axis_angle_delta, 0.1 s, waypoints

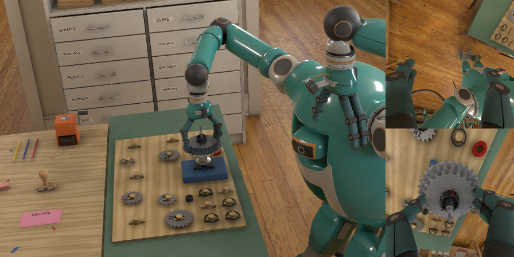R 339 -328 142, -1 -1 -100, -100 0 1, 91, tips 0 -55 146, 12 54 147, -12 53 147. L 302 320 470, 0 0 -100, 0 -100 0, 126, tips 0 75 145, 12 -74 147, -12 -74 147. Base. Camera 1024 1226 1092, -34 -81 -47, -90 42 -7

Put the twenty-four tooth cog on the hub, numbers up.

right position: 0.0 0.0 0.1; rotation: 0.87 0.49 -0.02 0.7; gripper: 9.0; thumb: 0.0 -0.1 0.0; index: 0.0 0.1 0.0; middle: 0.0 0.1 0.0
left position: -0.1 0.0 0.0; rotation: -0.82 0.51 0.27 0.1
base: 0.0 0.0 0.0
